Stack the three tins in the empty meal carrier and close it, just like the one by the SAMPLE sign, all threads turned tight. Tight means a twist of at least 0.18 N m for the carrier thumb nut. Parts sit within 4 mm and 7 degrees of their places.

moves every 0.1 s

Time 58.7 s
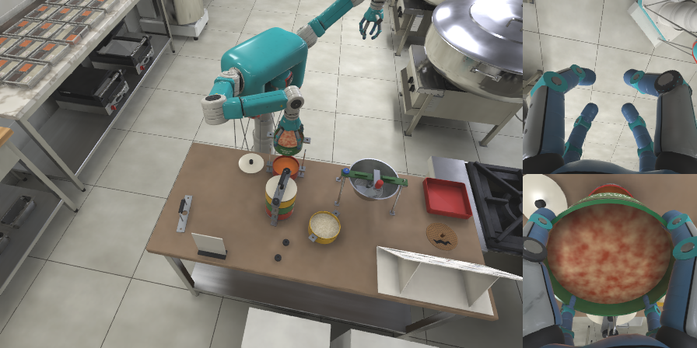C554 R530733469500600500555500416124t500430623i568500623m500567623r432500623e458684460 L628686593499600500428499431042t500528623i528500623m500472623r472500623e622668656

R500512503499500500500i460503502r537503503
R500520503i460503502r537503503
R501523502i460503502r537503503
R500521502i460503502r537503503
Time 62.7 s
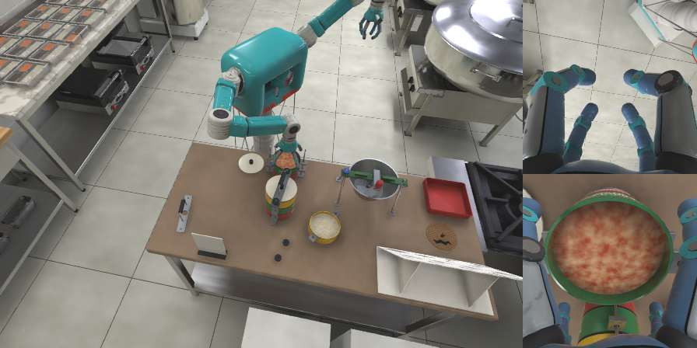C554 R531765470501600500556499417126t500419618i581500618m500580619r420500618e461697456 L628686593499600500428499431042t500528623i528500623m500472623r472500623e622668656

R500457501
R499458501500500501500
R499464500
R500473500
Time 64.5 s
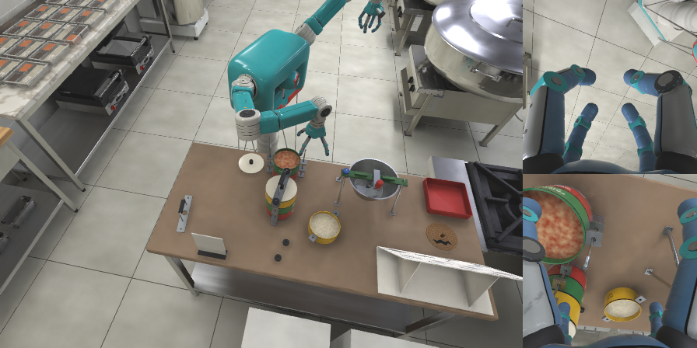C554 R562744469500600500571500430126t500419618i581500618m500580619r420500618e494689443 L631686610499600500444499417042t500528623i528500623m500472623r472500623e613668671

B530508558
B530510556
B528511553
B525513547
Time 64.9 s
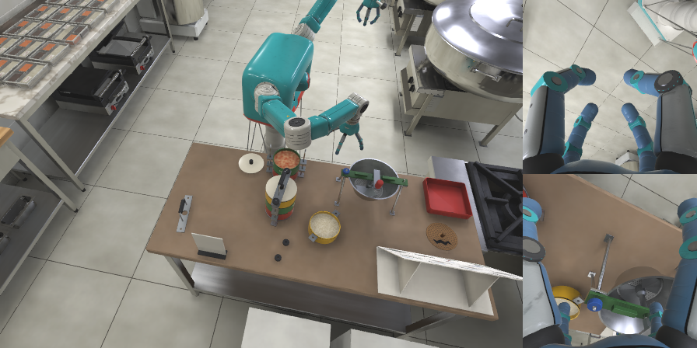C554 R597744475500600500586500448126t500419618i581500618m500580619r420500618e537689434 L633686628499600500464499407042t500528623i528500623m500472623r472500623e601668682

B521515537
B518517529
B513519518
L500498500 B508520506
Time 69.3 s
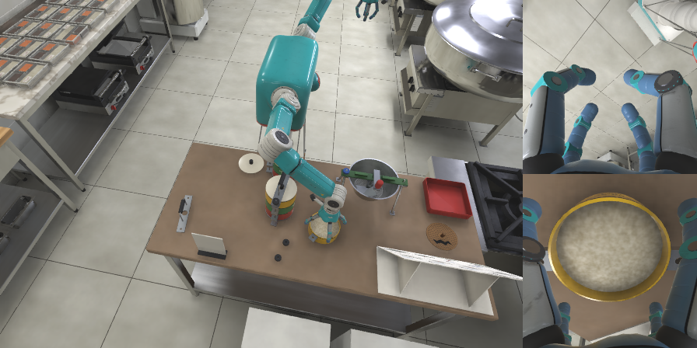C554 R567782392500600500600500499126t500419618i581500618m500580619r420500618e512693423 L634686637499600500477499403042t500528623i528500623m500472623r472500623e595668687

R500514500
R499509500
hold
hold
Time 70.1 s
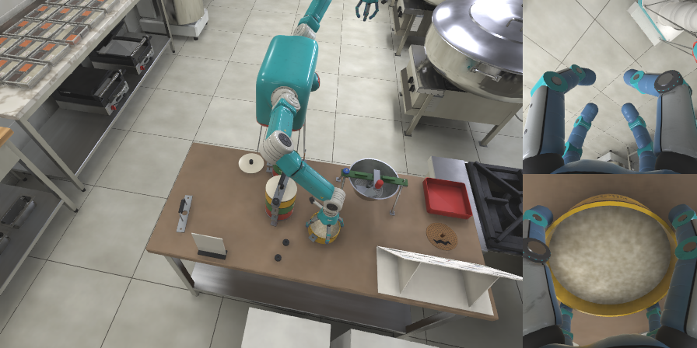C554 R567786392500600500600500499126t500429623i572500622m500572622r427500622e513694422 L634686637499600500477499403042t500528623i528500623m500472623r472500623e595668687

Ri493500501m500495501r507500501
Rt500492497i497500501r502500501
Rt500501501i485500504m500483504r515500504
Rt500511504i471500505m500470505r529500506
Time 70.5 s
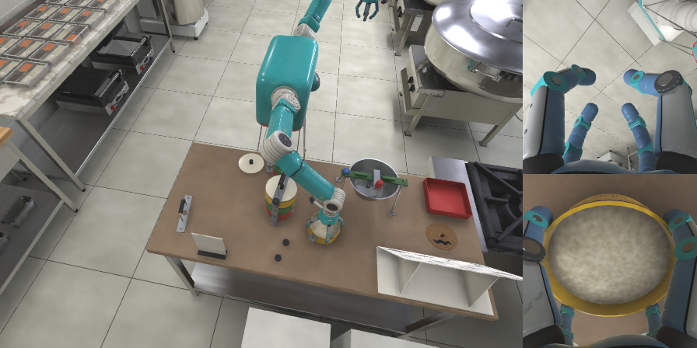C554 R567786392500600500600500499126t500427622i569500623m500569623r430500623e513694422 L634686637499600500477499403042t500528623i528500623m500472623r472500623e595668687

Rt500520505i462500503m500461503r539500504
Ri462500502
R499497501m500462502r538500503
R500487502
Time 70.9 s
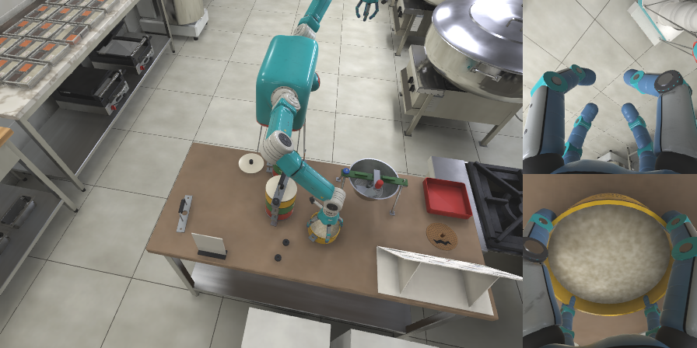C554 R567786392500600500600500499123t500430623i568500623m500567623r431500623e513694422 L634686637499600500477499403042t500528623i528500623m500472623r472500623e595668687

R503475505
R507461512
R510452518
R512449521
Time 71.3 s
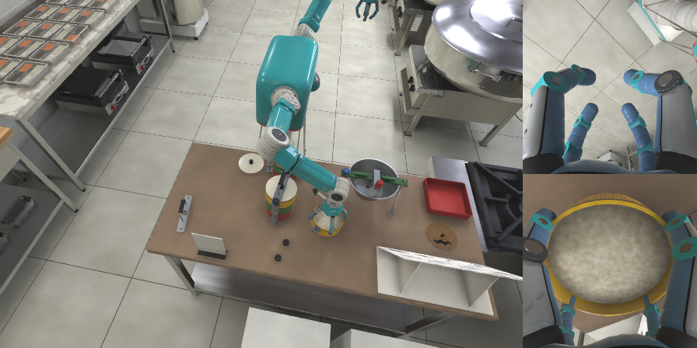C554 R570772396500600500600500499123t500430623i568500623m500567623r431500623e509691425 L634686637499600500477500403042t500528623i528500623m500472623r472500623e595668687

R513450523
R514451525e496499501
R515452526
R518452530500499500500
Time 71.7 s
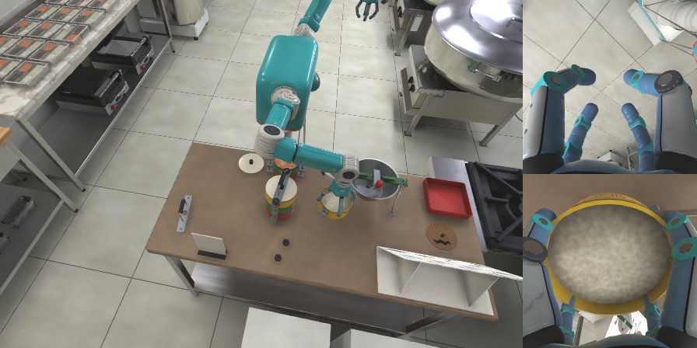C554 R576752406500600500600500499123t500430623i568500623m500567623r431500623e507689426 L634686637499600500477500403042t500528623i528500623m500472623r472500623e595668687

R519457533
R520461534
R521462535
R521463536
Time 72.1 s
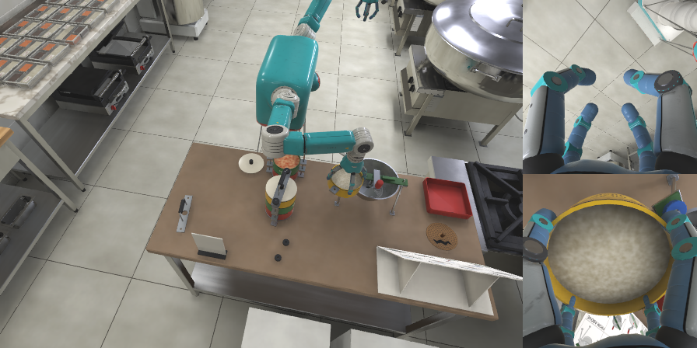C554 R585735421500600500600500500123t500430623i568500623m500567623r431500623e513688424 L634686637499600500477500403042t500528623i528500623m500472623r472500623e595668687

R520464536
R519466534500500500500
R517470530
R513476523
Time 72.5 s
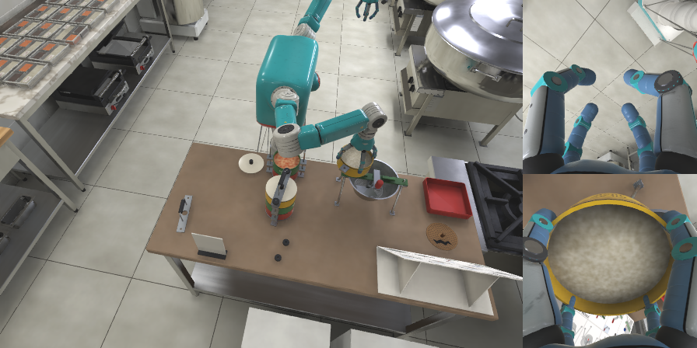C554 R594721435500600500600500500123t500430623i568500623m500567623r431500623e525686424 L634686637499600500477500403042t500528623i528500623m500472623r472500623e595668687

R508483515i462501503r538501503
R503491507i462501503r538501503
R500495502i462501502r538501503
Ri462501502r538501503
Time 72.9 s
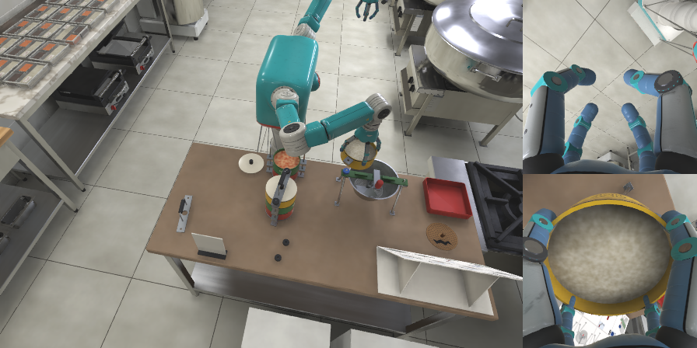C554 R596718439500600500600500500123t500430623i568500624m500567623r431500623e529685424 L634686637499600500477499403042t500528623i528500623m500472623r472500623e595668687

Rt500516504i462501502r538501503
Ri462502502r538502503
Ri462502502r538502503 B494500495
Ri462502502r538502503 B482500485
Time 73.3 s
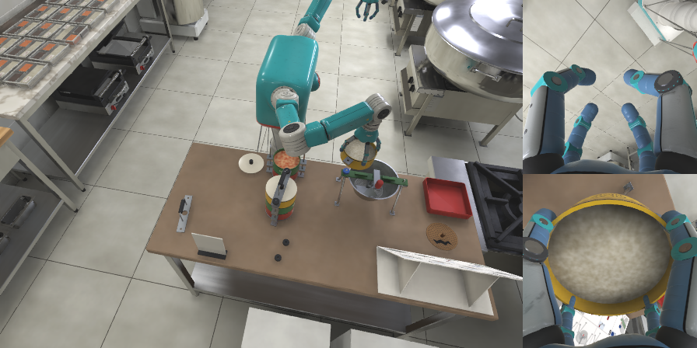C554 R596718439500600500600500499124t500430623i568500624m500567623r431500623e527685424 L634686636498600500476499403042t500528623i528500623m500472623r472500623e595668687

Ri462502502r538502503 B471500475
Ri462502502r538502503 L492496502 B461500467
R496496501i462502502r538502503 B451500456
Ri462502502r538502503 L499499500 B443499447
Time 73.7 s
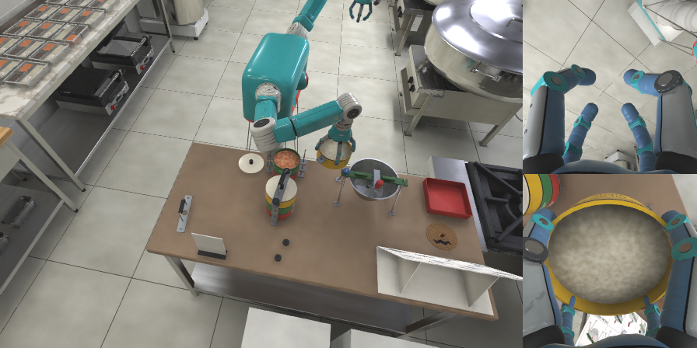C554 R568718440500600500600500491124t500430623i568500624m500567623r431500623e499685431 L624686633499600500468499405042t500528623i528500623m500472623r472500623e589668687

Ri462502502r538502503 B438499440
R497497502i462502502r538502503 L498499501 B437499432
Ri462502502r538502503 B437499428
R500497500i462502502r538502503 B440498427
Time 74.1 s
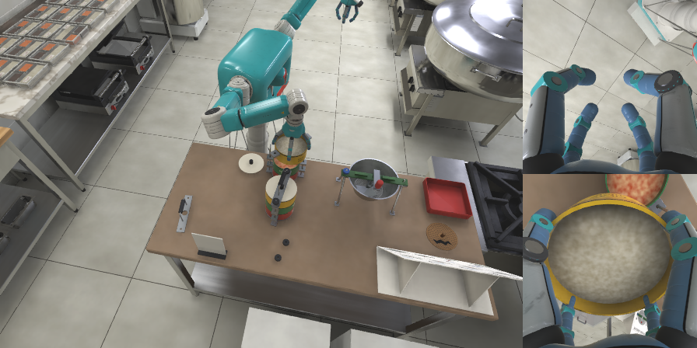C554 R525718446500600500598500478124t500430623i568500624m500567623r431500623e456685446 L605686630499600500456499410042t500528623i528500623m500472623r472500623e579667688

Rt500516503i462502502r538502503 B445499426
Ri462502502r538502503 B453498431
Ri462502502r538502503 B463498439
Ri462502502r538502503 B474497450
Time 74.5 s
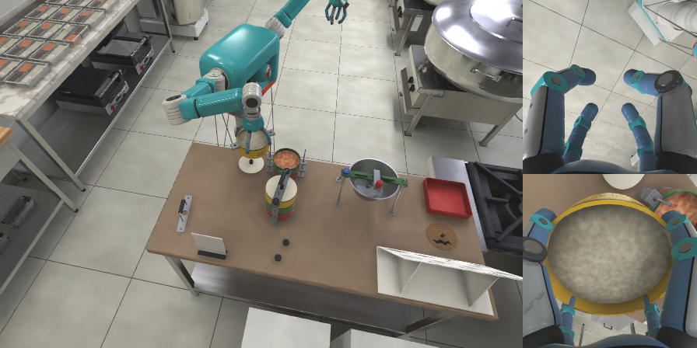C554 R489717454500600500594500466123t500430623i568500624m500567623r431500623e421685462 L592686627499600500445499416042t500528623i528500623m500472623r472500623e573667687

R503498499i462502502r538502503 B487497462
R503498500i462502502r538502503
Ri462502502r538502503 L502500500
R503497501i462502502r538502503 L501499502
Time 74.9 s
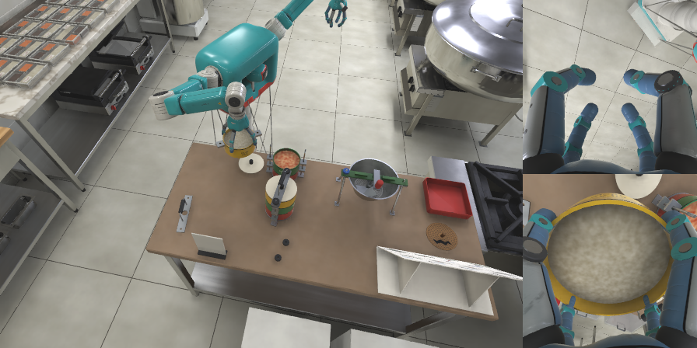C554 R479718455500600500592500460123t500430623i568500624m500567623r431500623e410685468 L592686620499600500440500420042t500528623i528500623m500472623r472500623e576668682

Ri462503502r538503503
Ri462503502r538503503
Ri462503502r538503503
Ri462503502r538503503
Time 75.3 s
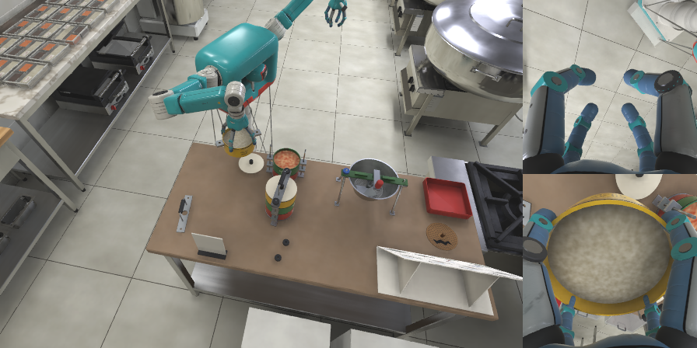C554 R478718455500600500591500460123t500430623i568500624m500567623r431500623e410685468 L592686621499600500440499420042t500528623i528500623m500472623r472500623e576668682

Rt500515504i462503502r538503503
Ri462503502r538503503 L499499502
Ri462503502r538503503 B500500500
R504498502500502500500i462503502r538503503 L499499501
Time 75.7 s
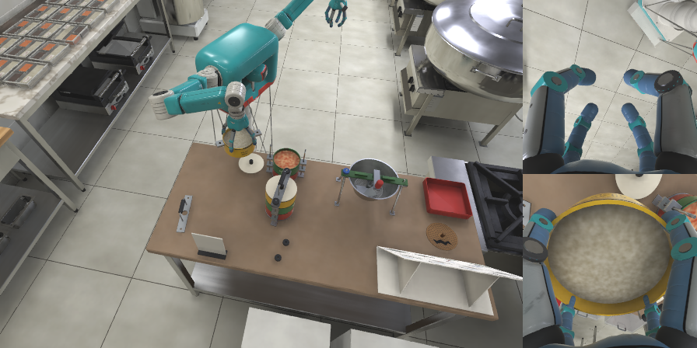C554 R478718455500600500591500460124t500430623i568500624m500567623r431500623e410685468 L592686621499600500440499420042t500528623i528500623m500472623r472500623e576668683

R512500505500504500500i462503502r538503503
R523504507500507500500i462503502r538503503
R533507509500510500500i462503502r538503503
R539508512500512500500i462503502r538503503
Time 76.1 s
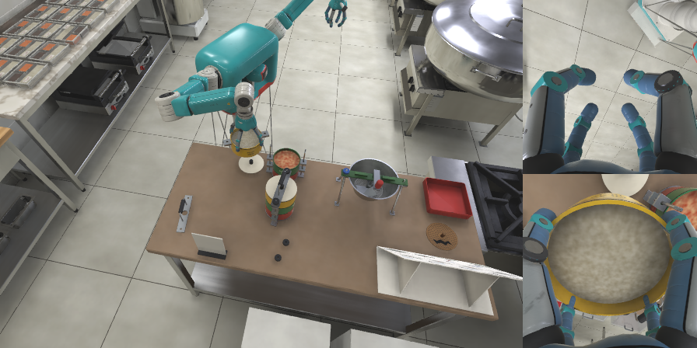C554 R488720458500600500587500450124t500430623i568500624m500567623r431500623e418685465 L592686621499600500440500420042t500528623i528500623m500472623r472500623e576668683

R543508514500513500500i462503502r538503503
R544509514500514500500i462503502r538503503
R545510514500514499500i462503502r538503503
R546510515500514499500i462503502r538503503
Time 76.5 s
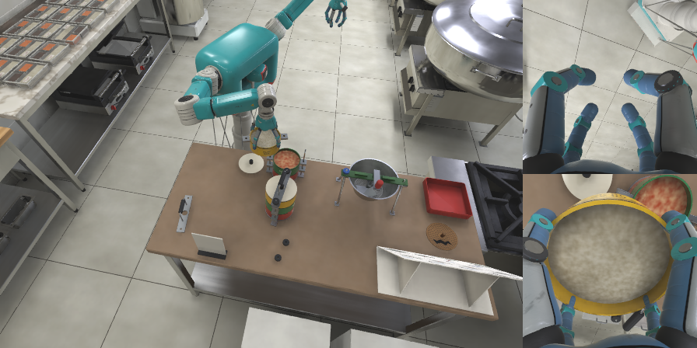C554 R507726463500600501575501433124t500430623i568500624m500567623r431500623e436686462 L592686621499600500440500420042t500528623i528500623m500472623r472500623e576668682

R545509514499514500500i462503502r538503503e544500502
R541508513499513500500i462503502r538503503e541498505
R535507512500511499500i462503502r538503503
R526504509500509499500i462503502r538503503
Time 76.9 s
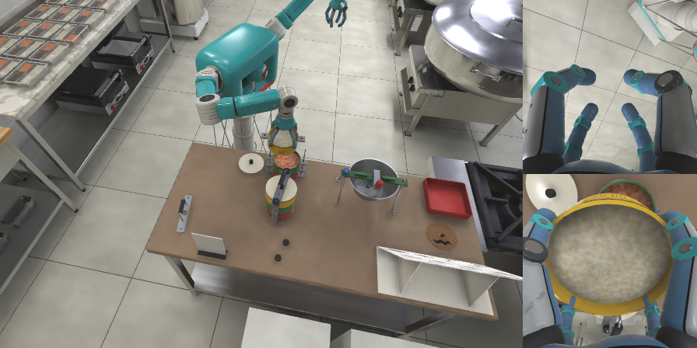C554 R526731468500600500560500420124t500430623i568500624m500567623r431500623e454686463 L592686621499600500440499420042t500528623i528500623m500472623r472500623e576668682

R517502506500506500500i462503502r538503503
R509499504500503500500i462503502r538503503
Ri462503502r538503503
Ri462503502r538503503
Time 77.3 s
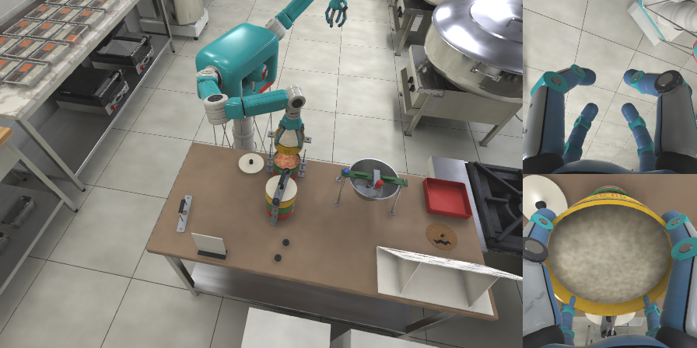C554 R531733470499600500555501417124t500430623i568500624m500567623r431500623e460687464 L592686621499600500440499420042t500528623i528500623m500472623r472500623e576668682

Ri462503502r538503503
R499497501i462504502r538504503
R499503501500500499500i462504502r538504503
R499513501i462504502r538504503
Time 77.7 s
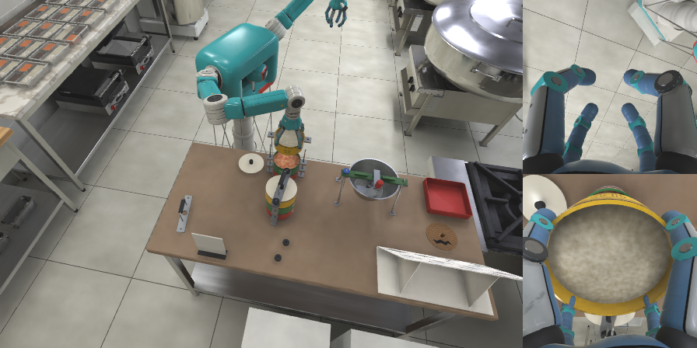C554 R531734470500600500555500417124t500430623i568500624m500567623r431500623e459688464 L592686621499600500440499420042t500528623i528500623m500472623r472500623e576668682

R498520500499500499500i462504502r538504503
R498524501i462504502r538504503
R498521501t500515503i462504502r538504503
R499515501i462504502r538504503
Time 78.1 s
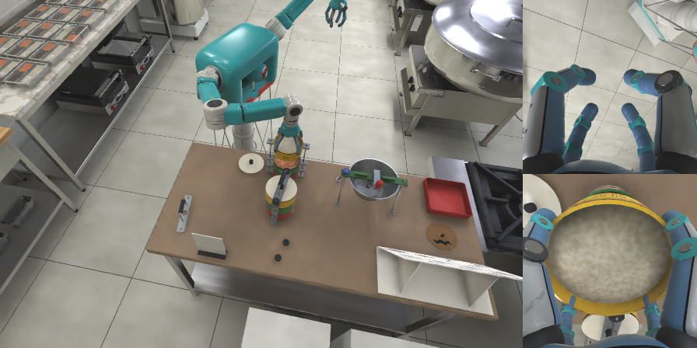C554 R531744470501600499555499417124t500430623i568500624m500567623r431500623e458692462 L592686621499600500440499420042t500528623i528500623m500472623r472500623e576668682

R499509501i462504502r538504503
R499507501i462504502r538504503
R499504501i462504502m500462502r538504503
Ri462504502r538504503
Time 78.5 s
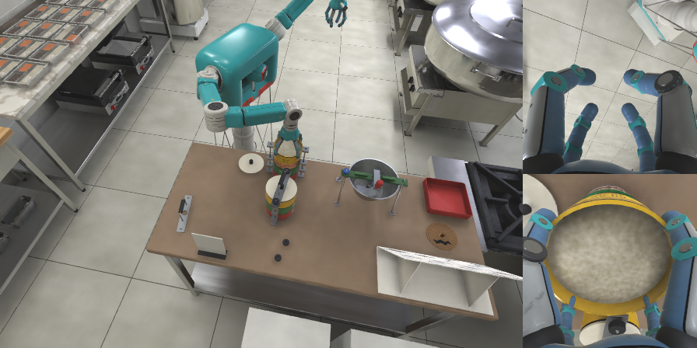C554 R531749470501600499555499417124t500430623i568500624m500567623r431500623e458694462 L592686621499600500440499420042t500528623i528500623m500472623r472500623e576668682

Ri462504502r538504503
Ri462504502r538504503
Ri461504502r538504503
R499502501i461504502r538504503
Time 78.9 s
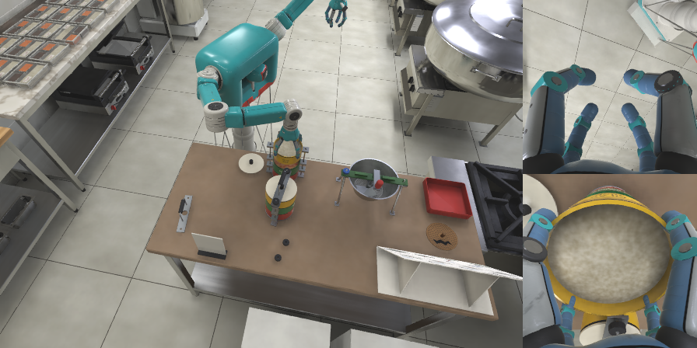C554 R531749470501600500555499417124t500430623i568500624m500567623r431500623e458694462 L592686621499600500440499420042t500528623i528500623m500472623r472500623e576668682

R500511500i461504502r538504503
R500515500500501500500i461504502r538504503
R499512500i461504502r538504503e499504499
R499508501i461504502r538504503e501501500
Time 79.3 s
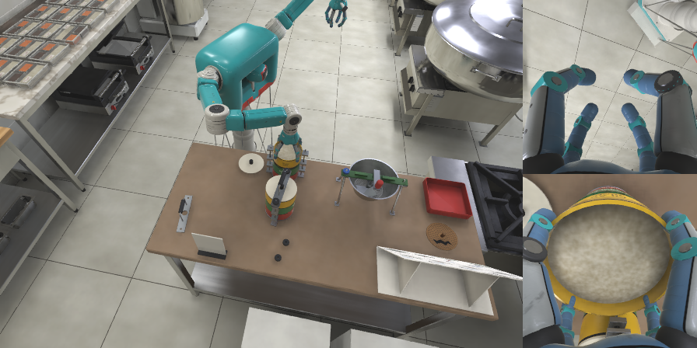C554 R531756470501600500555499416124t500430623i568500624m500567623r431500623e458697461 L592686621499600500440499420042t500528623i528500623m500472623r472500623e576668682

R499506501t500513503i463503502m500464502r537503503
R499506501t500506502i483502503m500483503r517502504
Rt500499500i500500501m500500501r500500501
Rt500499500i502500500m500502500r499500500
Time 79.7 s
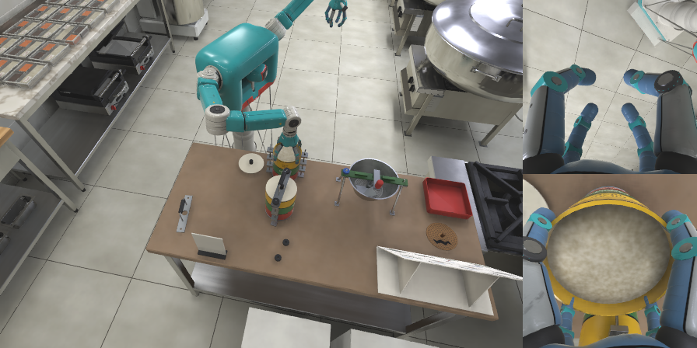C554 R531758470501600499554499416126t500429623i569500623m500568623r430500623e459698461 L592686621499600500440499420042t500528623i528500623m500472623r472500623e576668682

Rt500498500i502500500m500502500r498500500
Rt500497500i503500500m500502501r498500500
Rt500492496i508500496m500509496r492500496
Rt500492496i509500496m500510495r490500495
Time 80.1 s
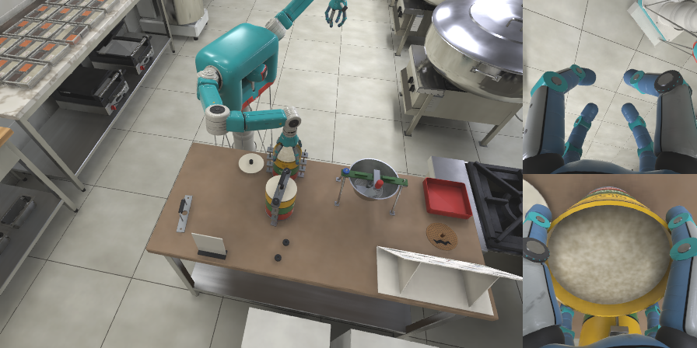C554 R531758470501600500554499416126t500425622i573500623m500573623r426500622e459698461 L592686621499600500440499420042t500528623i528500623m500472623r472500623e576668682

Ri507500496m500507496r493500496
Rt500498499r497500498
hold
hold
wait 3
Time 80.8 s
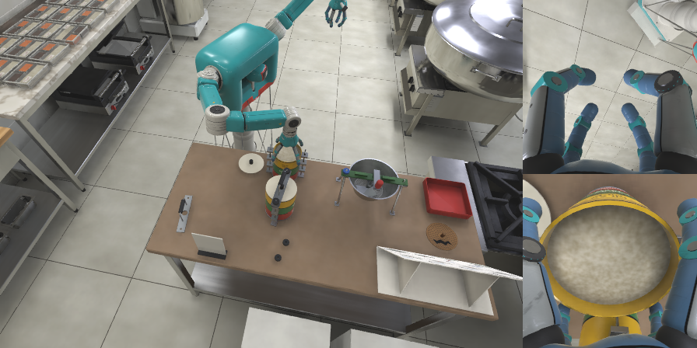C554 R531758470501600500554499416126t500419619i580500619m500580619r419500618e459698461 L592686621499600500440499420042t500528623i528500623m500472623r472500623e576668682

R499492500
R498481501t500503502i499500501m500499501
R491471503t500513504i491500504m500490504r509500504
R482464507t500515504i488500504m500487504r512500505
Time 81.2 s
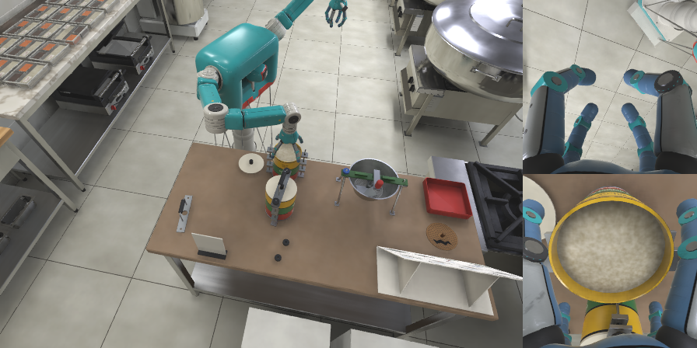C554 R529752470501600500554499416126t500423621i579500620m500578620r421500619e457695461 L592686621499600500440499420042t500528623i528500623m500472623r472500623e576668682

R471465511t500511502i488500503m500488503
R462471513501500501500t500503501i490500502m500490501r510500502
R456482515i486500500m500487500r514500500
R453495516500500501500i487500500m500488500r512500500e459493500
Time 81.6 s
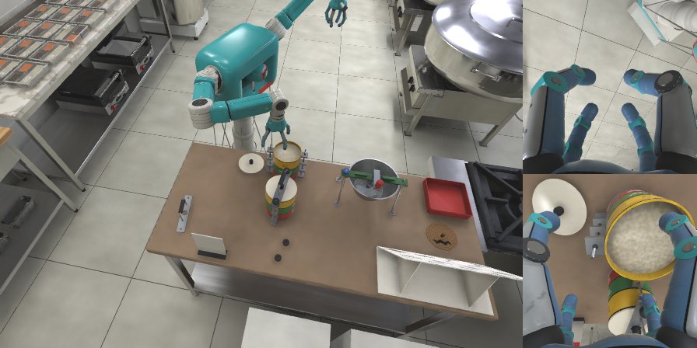C554 R514740476501600500554500416116t500433623i564500623m500563623r436500623e443689461 L592686621499600500440499420042t500528623i528500623m500472623r472500623e576668682

R456511515t500503500i488500500m500488500r511500500e461497501
R462526514t500510499i487500500m500487500r512500500
R470537511t500511499i487500500m500488500r512500500
R476543508t500511500i488500500m500488500r512500500
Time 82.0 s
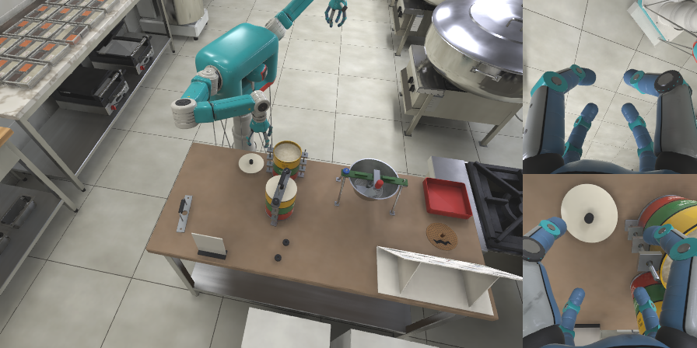C554 R498750481500600499554499416093t500442623i548500623m500548623r450500623e428690461 L592686621499600500440499420042t500528623i528500623m500472623r472500623e576668682

R481546506t500510500i488500500m500488500r512500500
R484547506t500510500i488500500m500488500r512500500
R487546505t500510500i488500500m500488500r512500500
R490542504t500509500i489500500m500489500r512500500
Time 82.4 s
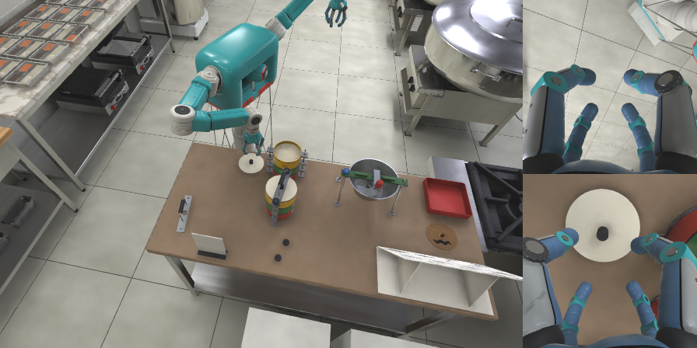C554 R490771484500600500554500416067t500454623i534500623m500534623r464500623e425698460 L592686621499600500440499420042t500528623i528500623m500472623r472500623e576668682

R492534503t500511500i495500500m500495500r505500500
R495524502t500512500i496500500m500496500r505500500e502508498
R497513501t500512500r504500500
R499503501t500501500i497500500m500497500
